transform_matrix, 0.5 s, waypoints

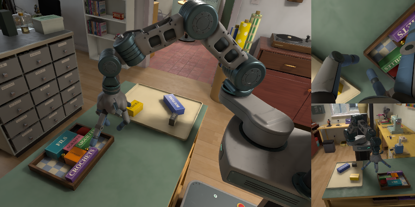R 576 147 83, 2 -1 -100, 100 3 2, 32, tips 0 -25 158, 124 0 138, 0 26 158, -124 0 138. Base. Camera 229 616 605, 29 -76 -58, -91 -41 8
matrix: -0.034 0.999 0.016 0.576 0.999 0.034 -0.009 0.147 -0.010 0.016 -1.000 0.083; gripper: 0.032; thumb: 0.000 -0.025 0.158; index: 0.124 0.000 0.138; middle: 0.000 0.026 0.158; ring: -0.124 0.000 0.138
base: 0.000 0.000 0.000

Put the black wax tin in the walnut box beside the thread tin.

matrix: -0.016 1.000 0.001 0.460 1.000 0.016 -0.008 0.003 -0.008 0.001 -1.000 0.081
